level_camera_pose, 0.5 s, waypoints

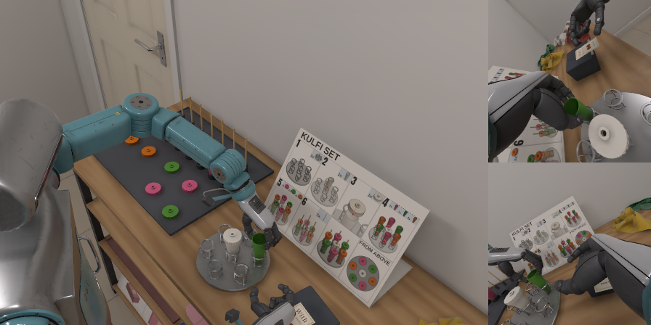R 63 940 606, -18 34 92, 98 0 19, 29, tips 15 16 124, 15 77 125, 6 43 74. L 45 970 777, 3 100 0, -80 2 60, 35, tips 15 -22 124, 21 -71 125, 4 -71 125. Base. Camera 1083, 0 67 74, 100 -1 0
R516735401482534592598500519029t500500500i500500500m500500500 L511743444503600500420502560035t500500500i500500500m500500500 B500500500

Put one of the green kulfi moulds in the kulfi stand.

Rt501501500 L511745444503600500420502560020t501488498i500508498m500505498
